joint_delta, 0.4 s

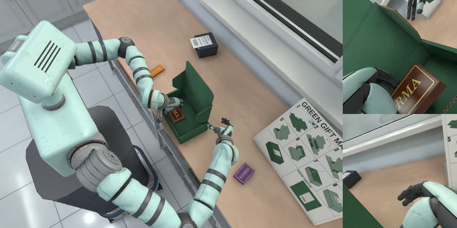R joints 31 65 -31 98 107 -40 59, 532 -236 143, -2 87 -49, 96 -12 -26, 67, tips 13 0 104, 18 79 105, 3 79 105. L joints 80 18 -78 105 78 -121 134, 420 -65 118, 1 11 -99, -99 10 0, 53, tips 12 -6 105, 18 -71 106, 3 -72 105. Torso joints 249. Base. Camera 165 -501 1021, 23 41 -88, 84 -54 -4

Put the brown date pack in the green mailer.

R500500500500500500500501t500500500i500500500m500500500 L457484485402385617391485t501489500i500507500m500504499 B500500500
